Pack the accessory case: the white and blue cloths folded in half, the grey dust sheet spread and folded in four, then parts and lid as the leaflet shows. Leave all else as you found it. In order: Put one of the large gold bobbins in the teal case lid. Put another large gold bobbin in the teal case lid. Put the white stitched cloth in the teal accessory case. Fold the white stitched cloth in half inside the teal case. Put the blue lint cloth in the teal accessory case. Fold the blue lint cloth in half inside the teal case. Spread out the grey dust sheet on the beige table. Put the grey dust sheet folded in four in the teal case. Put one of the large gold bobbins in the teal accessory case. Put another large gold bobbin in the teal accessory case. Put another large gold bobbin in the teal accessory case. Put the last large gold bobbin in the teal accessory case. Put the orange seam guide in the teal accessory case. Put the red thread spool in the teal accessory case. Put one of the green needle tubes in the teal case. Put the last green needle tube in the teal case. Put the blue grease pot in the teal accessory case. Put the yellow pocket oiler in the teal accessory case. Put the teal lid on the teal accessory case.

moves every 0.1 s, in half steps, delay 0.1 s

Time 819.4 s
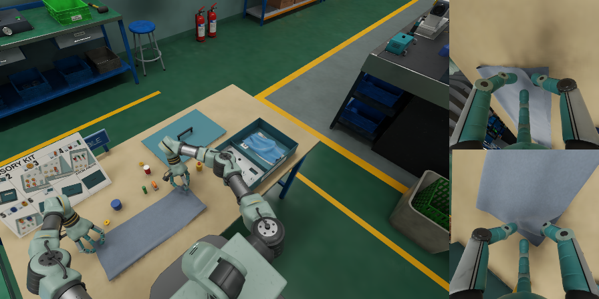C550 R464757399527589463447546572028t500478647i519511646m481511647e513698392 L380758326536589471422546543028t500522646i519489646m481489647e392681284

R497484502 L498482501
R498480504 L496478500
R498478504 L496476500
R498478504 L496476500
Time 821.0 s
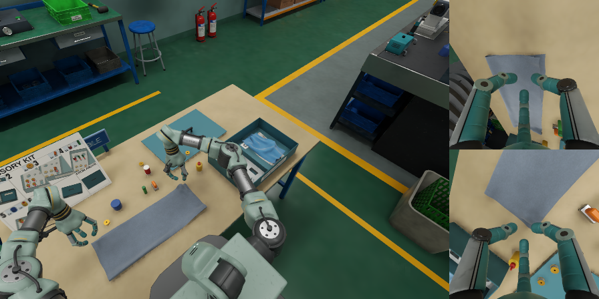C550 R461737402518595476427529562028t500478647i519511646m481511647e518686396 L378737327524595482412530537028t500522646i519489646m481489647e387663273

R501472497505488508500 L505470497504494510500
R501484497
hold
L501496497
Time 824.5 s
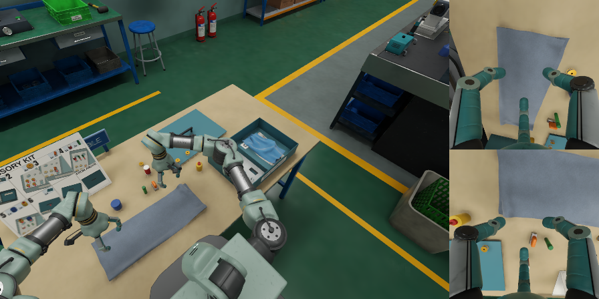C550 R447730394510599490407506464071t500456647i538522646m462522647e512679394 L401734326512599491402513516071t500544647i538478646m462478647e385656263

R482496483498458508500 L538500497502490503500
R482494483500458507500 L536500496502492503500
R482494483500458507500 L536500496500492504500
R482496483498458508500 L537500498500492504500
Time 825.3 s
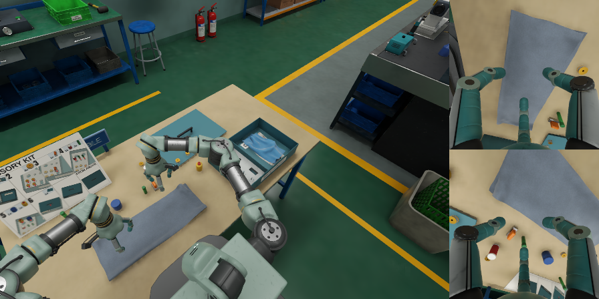C550 R441730389506600493435498424071t500456647i538522646m462522647e508677393 L413735326508600494401508506071t500544647i538478646m462478647e385656265

R478514476500458504500 L539512506501492502500
R478516476502456503500 L539512509501492502500
R478518473502456503500 L539512509501492502500
R479518475502456503500 L539512509501492502500
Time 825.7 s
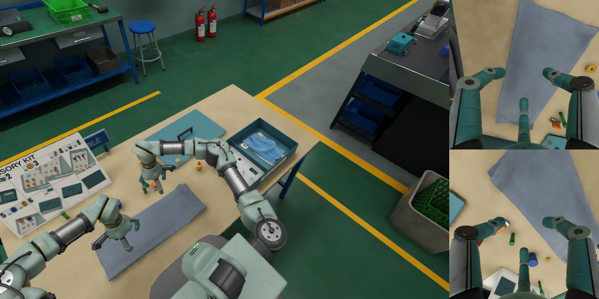C550 R436733385505600495457498410071t500456647i538522646m462522647e505677391 L419737327507600495400507501071t500544647i538478646m462478647e386657269

R478516473502458503500 L539512506502492503500
R478518476502458503500 L539512506502492503500
R477516475502458503500 L540512507502492503500
R477518475500456504500e472518482 L539512509501492502500
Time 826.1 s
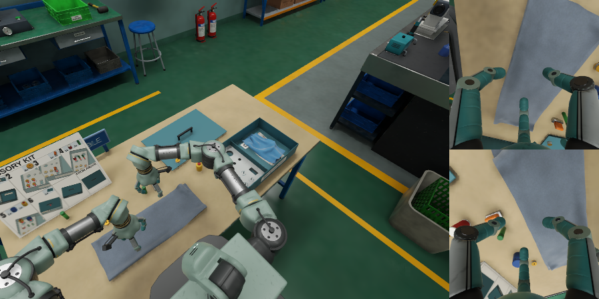C550 R432736382505600497481498402071t500456647i538522646m462522647e501678389 L425740328505600496400505497071t500544647i538478646m462478647e388659273

R478516476500456504500 L539512509501492502500
R478518476500456504500 L539512509501492502500
R479518475502456503500 L539512509501492502500
R479518475502456503500 L539512509501492502500
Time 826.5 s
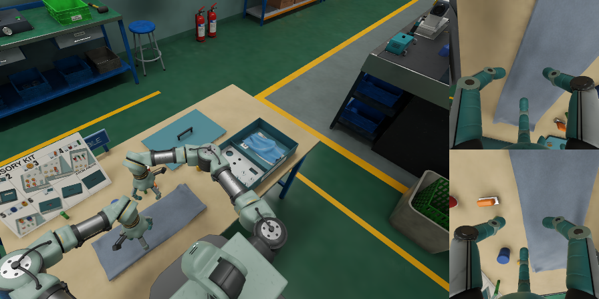C550 R428739378503600499506498400071t500456647i538522646m462522647e497680387 L432742330504600497400504492071t500544647i538478646m462478647e390660278

R478516473502456503500 L539512509502492503500
R477516475502458503500 L539512506502492503500
R479518475502458503500 L539512506502492503500
R479516475502458503500 L538512507501492502500
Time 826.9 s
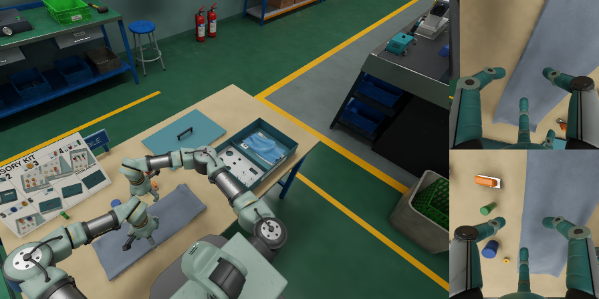C550 R424742374502600500531500405071t500456647i538522646m462522647e493681384 L438744331503600498401502487071t500544647i538478646m462478647e392662282

R479518475502456503500 L539512509501492502500
R478516476502458503500 L539512509501492502500
R478518476502460503500 L536512508501492502500
R483518480500466504500 L529514505501494502500
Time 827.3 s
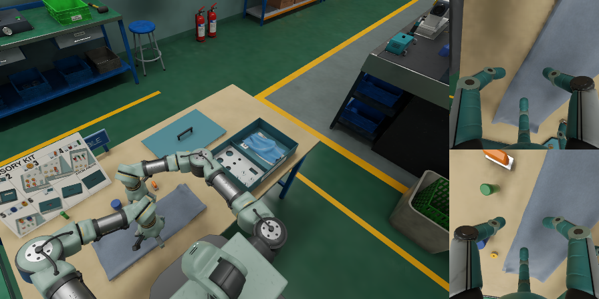C550 R420746370500600502554502416071t500456647i538522646m462522647e490682382 L444747333502600498402501483071t500544647i538478646m462478647e395664287

R488520484499474503500 L524518504501496502500
R494522490501484502500 L515522502
R497524495 L509524499
R501526497500496500500 L503524501
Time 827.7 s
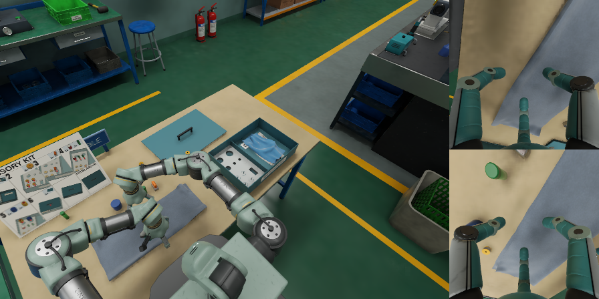C550 R417750368498600502565503424071t500456647i538522646m462522647e488684380 L448750334501600499402501480071t500544647i538478646m462478647e398667291

R502526499500498500500 L502524499
R502520499 L502522499
R502514499 L501516497
R502508496 L501508497
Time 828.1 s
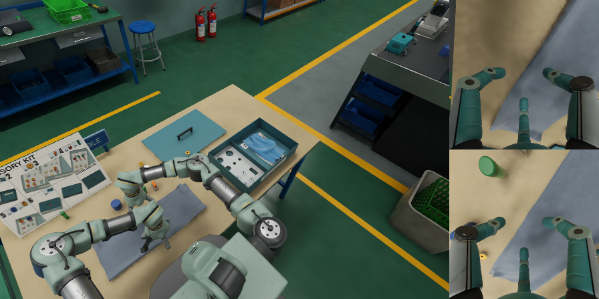C550 R417754368498600502566503425071t500456647i538522646m462522647e487686379 L448755334501600499402501480071t500544647i538478646m462478647e398670292

R502504496
L502500499
hold
hold
hold
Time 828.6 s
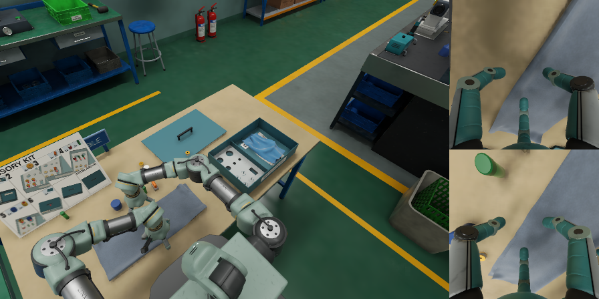C550 R417755368498600502566503425071t500456647i538522646m462522647e487687379 L448756334501600499402501480071t500544647i538478646m462478647e398671292

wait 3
L502496499
hold
hold
R502498499
L501500497
R502504499 L501504497
R503508498 L501510497
R503516498 L502516499498500501500
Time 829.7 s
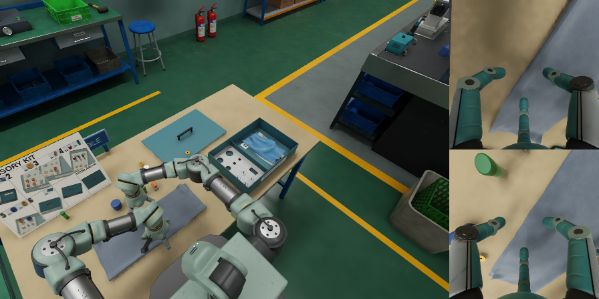C550 R417756368498600502566503425071t500456647i538522646m462522647e487687379 L448756334501600499402501480071t500544647i538478646m462478647e398671292

R503520498 L502520499
R502524499 L502522499499500503500
R502524499 L502522499499500503500
R502520496 L502518499
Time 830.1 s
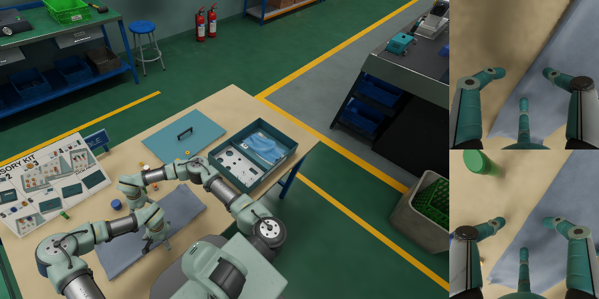C550 R417760368498600502566503425071t500456647i538522646m462522647e487690378 L448760334500600498402500480071t500544647i538478646m462478647e398674292

R503514498 L502514499
R502508499 L502510499
R502506499 L502506499
L502504499
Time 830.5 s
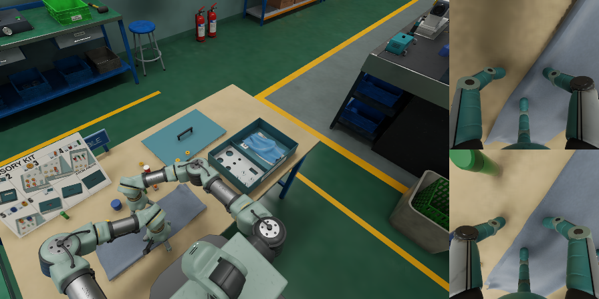C550 R417762368498600502566503425072t500456647i538522646m462522647e487692378 L448762334500600498402499480071t500544647i538478646m463478647e399676293

R502504499
Lm499499500
hold
Rm500499500
Ri500501501
Lm498499501
hold
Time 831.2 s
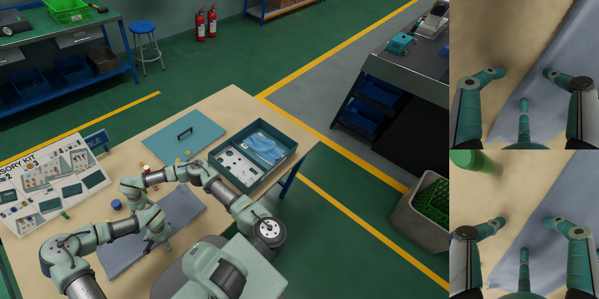C550 R417762368498600502566502425072t500456647i538522646m462522646e487692378 L448763334500600498402499480071t500544647i538478646m463479646e399676293

Rt500505500i496498500m504497500 Lt500495500i496503500m504502501
R503504498 L499500498
R505504497t500505500i496498500m504498500 L497500499t500495500i496503500
R507502496t500506500i496498500m504498500 L497502499t500495500i496502500m504502500
R507502496i496498500m504498500 L497502502t500495500i496502500m504503500
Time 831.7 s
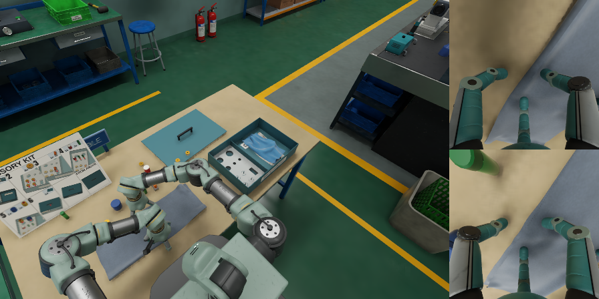C550 R417762368498600502566502425065t500461647i536520646m464520646e487692378 L448762334500600499402500481063t500539647i534481647m465480647e399676293

Rt500506499i496498500m504498500 Lt500495500i496502500m504503500
R507502496t500506499i496498500m504498500 L497500502t500495500i496502500m504503500
R506502494t500505500i496498500m504498500 Lt500495500i496502500m503503500
R506502494t500504500i496498500m504498500 L496500500t500495500i496502500m503503500
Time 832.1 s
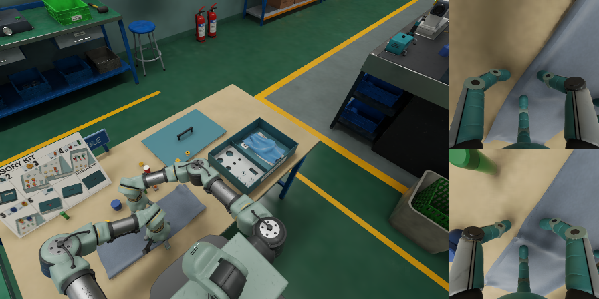C550 R418762367498600502566503425054t500468646i532518646m468518646e488692378 L447763335500600499402500481052t500533647i530483647m470481646e399676293

R506502494t500504500i496498500m504498500 Lt500495500i496502500m503503500
Rt500504500m504499500 L496500500t500495500i496502500m503503501
R507502496t500504500i496499500m504499500 Lt500495500i496502500m503502501
Rt500504501i497499501m504499501 L498500501t500495500i496503500m503502501
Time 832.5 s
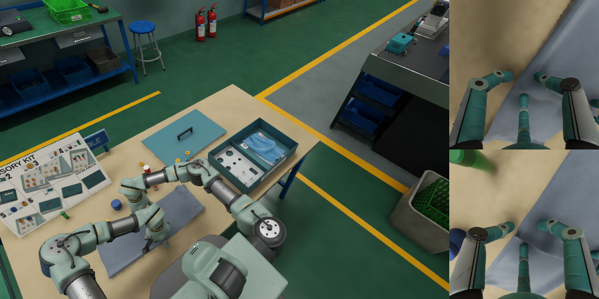C550 R418762367498600502566503425044t500474646i528516646m472515646e488692378 L447763335500600498402499480041t500526647i525485647m473484646e399676293

R506502494t500504501i497499501m503499501 L498500501t500495500i496503500m504503500
R506502494t500505500i497499501m504498501 L498500501t500495500i496503500m504503500
Rt500506499i496498500m504498500 L497500502t500495500i496502500m504503500
R506504494t500506500i496498500m505498500 Lt500495500i496502500m503503500
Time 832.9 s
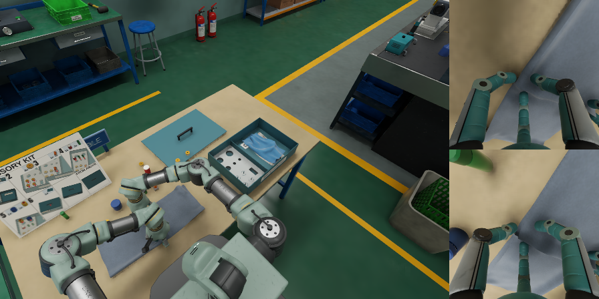C550 R419762366498600502566503425035t500479647i525514646m476513647e488692379 L446763336500600498402499481030t500520647i520489647m478487646e399676293

R507504496t500505500i496498500m505498500 L497500502t500495500i495502500m503503500
R507502496t500505500i496498500m504498500 Lt500495500i495502500m503503500
R507502496t500505500i496499501m504498501 L497500502t500495500i495503500m503502501
R507502496t500505500i496499500m504498500 Lt500495500i495503500m503502501
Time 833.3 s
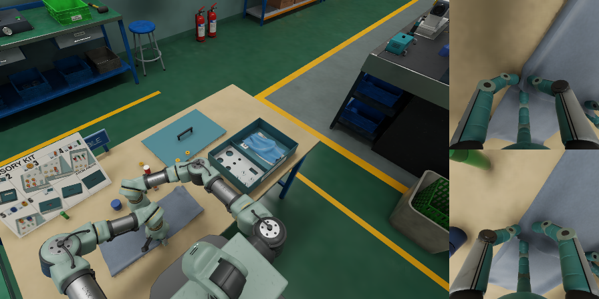C550 R419762365498600502566503425023t500486647i521511646m481510646e489692379 L446763336500600498402499480019t500514647i515491647m482489646e399676293

R507502496t500505500i496499500m505498500 L498500501t500495500i495503500m504503500
R507504496t500505500i495498500m505498500 L498500501t500495500i495503500m504503500
R506502494t500506500m505498500 L498500501t500495500i495503499m504503500
Rt500506500i496498500m505498500 L498502501t500498500i493504499m504503500
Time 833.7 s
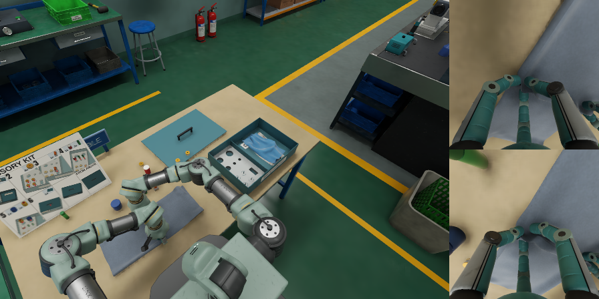C550 R420762365498600502566503425013t500492647i517509646m485508647e489692379 L445762337500600498402499480010t500509647i511493648m486491647e399676293

Rt500506499i495498500m505498500 L498502501t500499499i497503498m505504499
R504504500t500505499i495498500m506498500 Lm506505499
R504504500t500502499i495498500m501500499 Lm506505499
Ri495497500 Lt500491496i489507494m508506495
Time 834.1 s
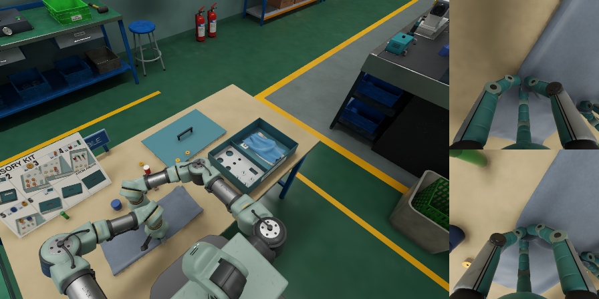C550 R420762364498600502566503425005t500496648i512507647m488507648e489692379 L445762337500600498402499480008t500509648i511493648m489492648e399676293

Ri495497500 Lt500480489i476514484m520513485
Rt500502499i495497500 Lt500471480i465520470m531519472
Ri495497500 Lt500469478i463522466m533520469
Ri495497500 Li465522467m532520470
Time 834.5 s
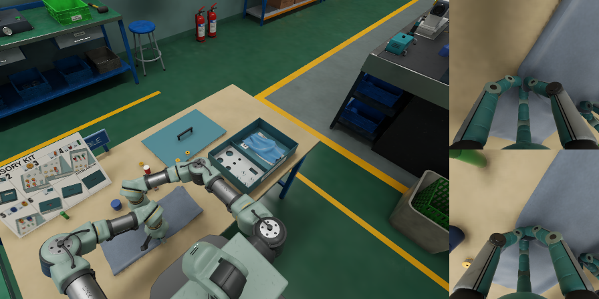C550 R420762364498600502566503425003t500496648i507504647m487507647e489692379 L445762337500600498402499480004t500508647i509493647m491493646e399676293

Rt500513493i486492491m514492493 Lt500471479m532520471
Rt500524484i474484477m527485481
Rt500532476i466479465m535480470
hold
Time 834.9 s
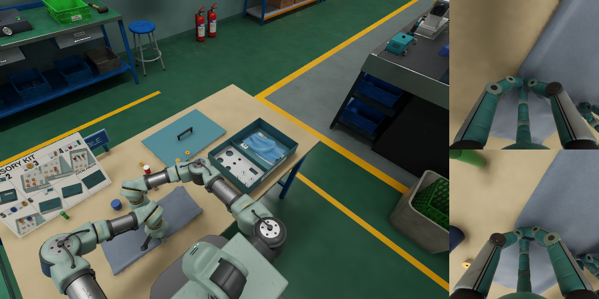C550 R420762364498600502566503425000t500496647i506504647m489507646e489692379 L445763337500600498402499480002t500507646i508494647m492493646e399676293

Rm533480471
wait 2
R503502498 L501500497
R503500498 L501496497
R503494498 L501492497
R502488499 L501486497
R502482499 L502480499
R503476498 L502476499
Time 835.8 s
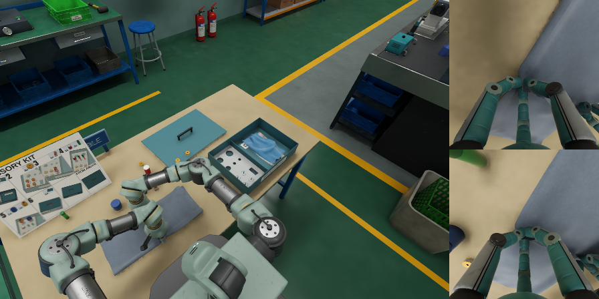C550 R420762364498600502566503425000t500497647i506504647m489507646e489692379 L445761337500600498402499480002t500507646i507494647m492493645e399675293

R503472498 L502472499
R503468498 L502468499
R502464499 L502464499
R502458499 L501460497
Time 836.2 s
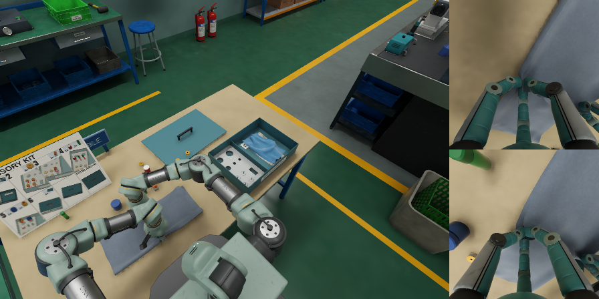C550 R420757364498600502566503425000t500497647i506504647m489507646e489689380 L445757337500600498402499480002t500507646i507494647m492493645e399673293

R502454499 L501456497
R503452498 L501454497
R502454496 L502452499
R501454497 L502454499
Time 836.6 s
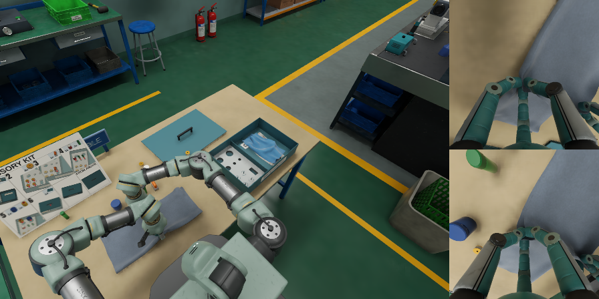C550 R421750364498600502566503425000t500497647i506504647m489507646e490685381 L445750337500600498402499480002t500507646i507494647m492493645e398668292

R502456499 L502456499
R502460499 L502462499
R503468498 L501470497
R503480498 L503480498
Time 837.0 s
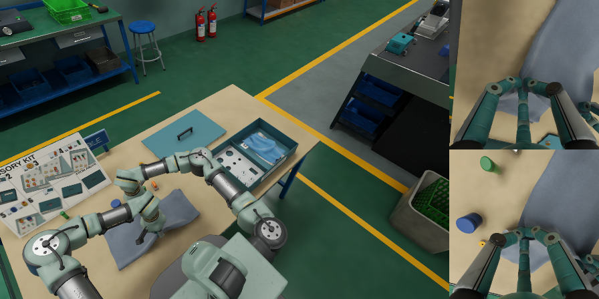C550 R420744364498600502566503425000t500497647i506504647m489507646e490680381 L445743337500600498402499480002t500507646i507494647m492493645e398663291

R502488499 L502488499
hold
L502496499
hold
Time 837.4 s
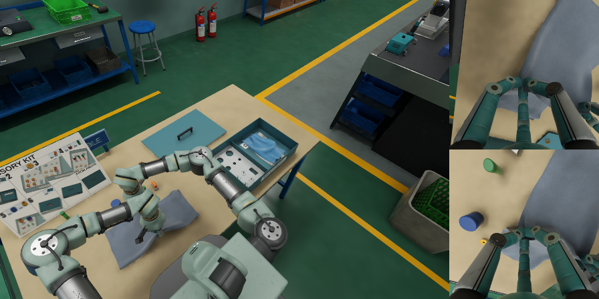C550 R420742364498600502566503425000t500497647i506504647m489507646e490678381 L445742337500600498402499480002t500507646i507494647m492493645e398662291

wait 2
R503496498 L502496499
R503492498 L502494499
R502486499 L502488499
R502478499 L502478499
R501468497 L501468497
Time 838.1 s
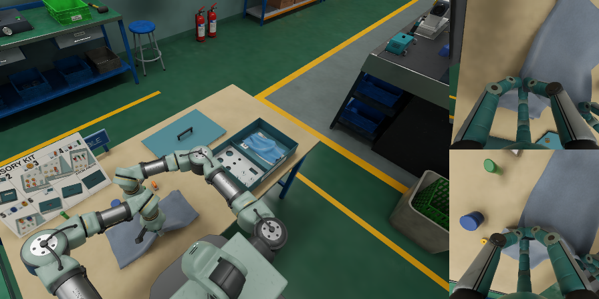C550 R421741364498600502566503425000t500497647i506504647m489507646e490678382 L445741337500600498402499480002t500507646i507494647m492493645e398661291

R502458496 L501458497
R503450498 L502452496
R503444498 L503446498
R502440499 L503442498
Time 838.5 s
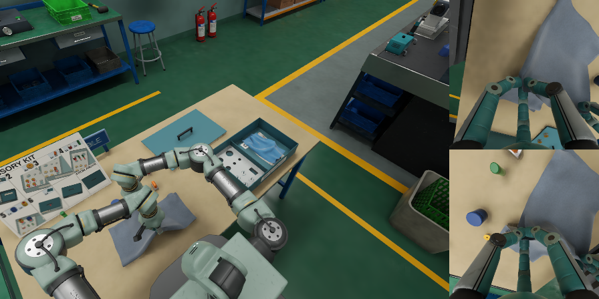C550 R421734364498600502566503425000t500497647i506504647m489507646e490674382 L445734337500600498402499480002t500507646i507494647m492493645e398657290

R502438499 L502440499
R501438497 L501440497
R502438496 L501440497
R502438496 L501440497
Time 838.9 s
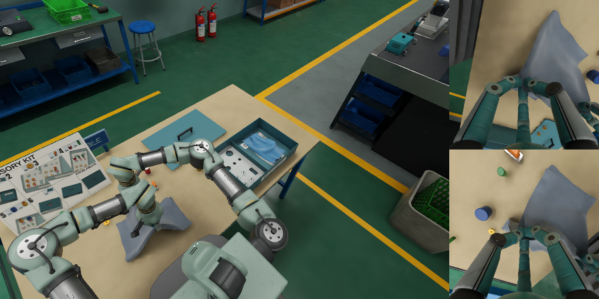C550 R421725364498600502566503425000t500497647i506504647m489507646e490667381 L445725337500600498402499480002t500507646i507494647m492493645e399651288

R503440498 L502440499
R503440498 L502440499
R503442498 L502442499
R502442499 L503442498
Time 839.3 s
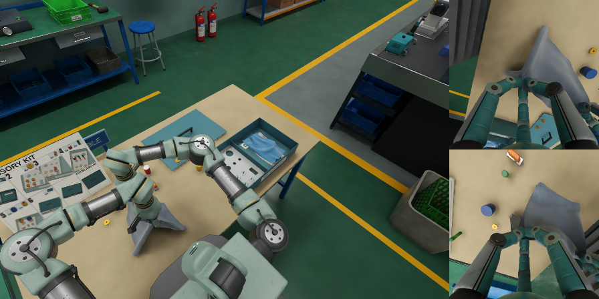C550 R421715364498600502566503425000t500497647i506504647m489507646e490661380 L445715337500600498402499480002t500507646i507494647m492493645e400645286

R501442497 L502442499
R502442499 L501444497
R503444498500502500500 L501444497
R504446500500504500500 L501446497500502500500
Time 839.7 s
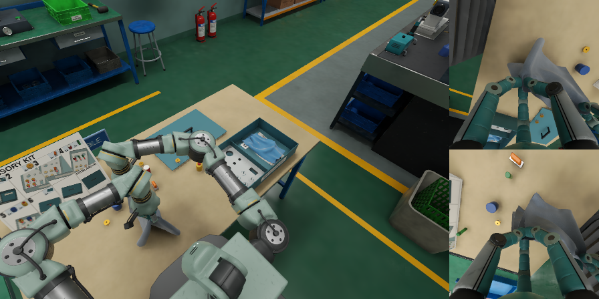C550 R421706364498600502566503425000t500497647i506504647m489507646e490654379 L445706337500600498402499480002t500507646i507494647m492493645e401639284

R506450501500508500500e499480491 L498450497500506500500
R507454503500510500500 L495454496500512500500
R509460506500516500500 L493460493498516501500
R512462507500520500500 L491462494500520500500
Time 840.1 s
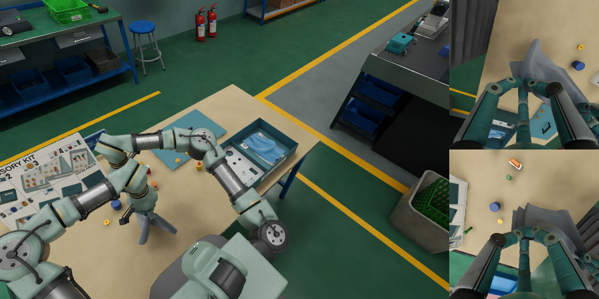C550 R421698365498600502563503422000t500497647i506504647m489507646e491650378 L444698337500600498401499484002t500507646i507494647m492493645e403634282

R513464509500524500500 L488466493500522500500
R513466509500524500500 L487468491500524500500
R513470509500526500500 L486468493500526500500
R513470509500526500500 L486470493500528500500
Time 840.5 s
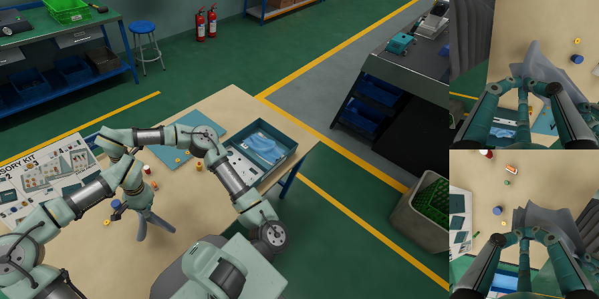C550 R423692366499600502552502415000t500497647i506504647m489507646e492646377 L442692336499600498400499497002t500507646i507494647m492493645e403631279

R514472507500528500500t500530477 L484472494500528500500
R517474508500530500500 L484476494500530500500
R519478507500532500500 L481476493501530502500
R519480507500532500500 L480480494499532503500
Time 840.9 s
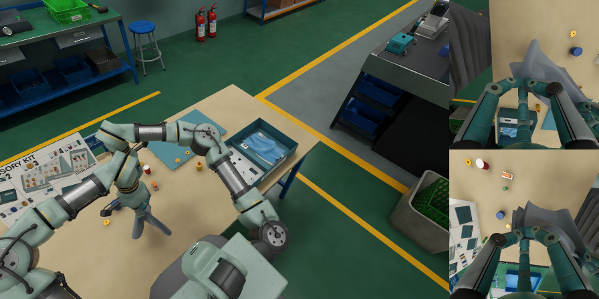C550 R425688368499600502537502407000t500497647i506504647m489507646e494644377 L439688335499600498401500514002t500507646i507494647m492493645e403628277

R520480506500534500500 L478480495498534501500
R520482506500534500500 L479482497500534500500
R520482506500534500500 L479482497500536500500
R521484503500534500500 L479484497500536500500
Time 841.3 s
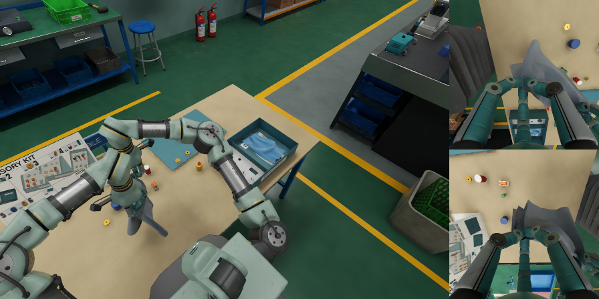C550 R428685369499600502519502402000t500497647i506504647m489507646e496642379 L435685335499600498406499533002t500507646i507494647m492493645e403626274

R521484503500536500500i466480466 L479486497500536500500
R522486500500536500500 L479486497500534500500
R522488500500536500500 L478488500501534502500
R522490498500536500500 L479488501501536502500
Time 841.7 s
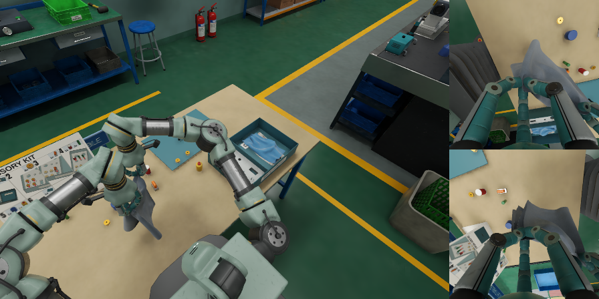C550 R431683370500600502498502400000t500497647i506504647m490507646e499641380 L431683335498600498414499552002t500507646i507494647m492493645e402625272

R522490498500536500500 L479488501501536502500
R523490495500536500500 L481488503500536500500
R523490495500536500500 L479490504500536500500
R522490493500536500500 L479492504500536500500
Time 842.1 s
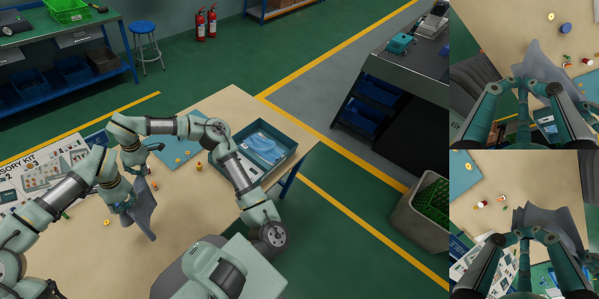C550 R435682370500600502477502403000t500497647i506504647m490507646e501641381 L427681335498600499427499568002t500507646i507494646m492493645e402625271

R522492493500534500500 L481492503500534500500
R521492492500532500500 L482492502500534500500
R518494491500530500500 L483492504500532500500
R515494490500530500500 L484494505501530502500
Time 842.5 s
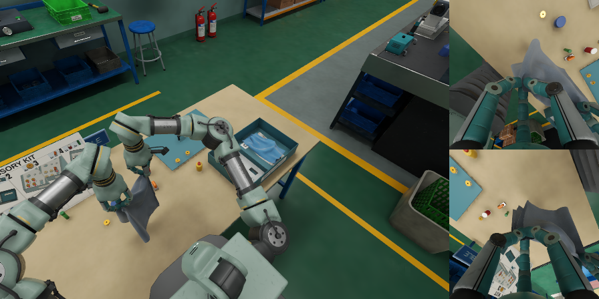C550 R438680369500600502458502409000t500497647i506504647m490507646e503641383 L424680336498600499442499582002t500507646i507494646m492493645e402624270

R514494489500528500500 L484494505501528502500
R513494487500528500500 L487494506500526500500
R513494487500526500500 L486494504500526500500
R513496487500526500500 L489494505500526500500
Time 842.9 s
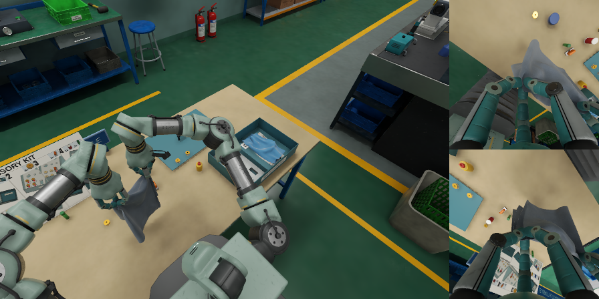C550 R440680367500600502444502417000t500497647i506504647m490507646e504642384 L421680338497600500456499590001t500507646i507494646m492493645e402624270

R513496487500524500500e499514506 L486494504500524500500
R513494487498524501500 L489494505500524500500
R511494488498520501500 L490496504500522500500
R511494491500518500500 L492498503501518502500
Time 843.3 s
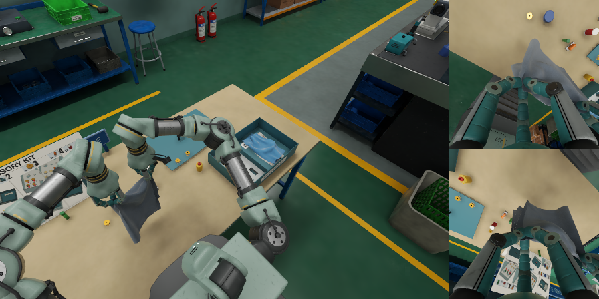C550 R442679365500600502433502426000t500497647i506504647m490508646e505643384 L418679339498600500470499595001t500507646i507494646m492493645e402624270

R507498493500514500500 L494498502501514502500
R506498494 L496496500
R504498495500506500500 L499496498500506500500
hold
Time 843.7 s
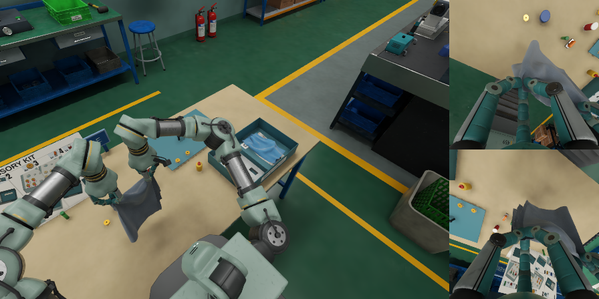C550 R443679364500600502427501431000t500497647i506504647m490508646e505644385 L417679339497600501477499597001t500507646i507494646m492493645e402624271

hold
hold
hold
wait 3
B500497500
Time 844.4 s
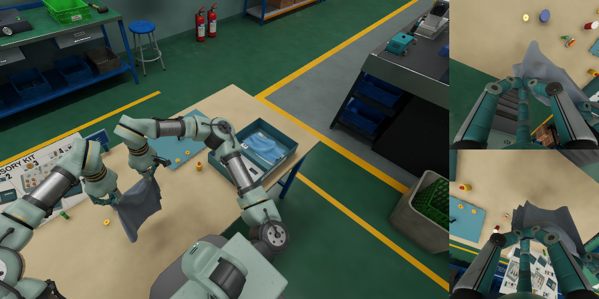C550 R443679364501600502427502432000t500497647i506504647m490508646e505644385 L417679339497600500478499598001t500507646i507494646m492493645e402624271

B500491500
B499485500
B499479500
B499473500
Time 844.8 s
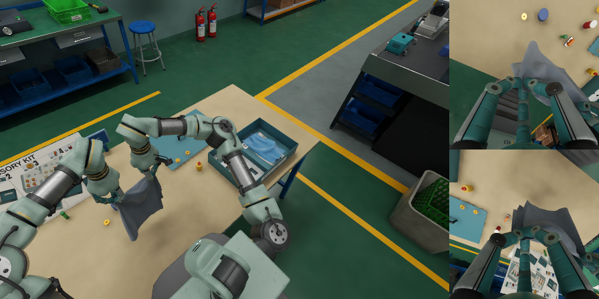C550 R445679366501600502427502432000t500497647i506504647m490508646e507644387 L419679342497600501478499598001t500507646i507494646m492493645e405624273

B499466500
B498461500
B498456500
B498451500
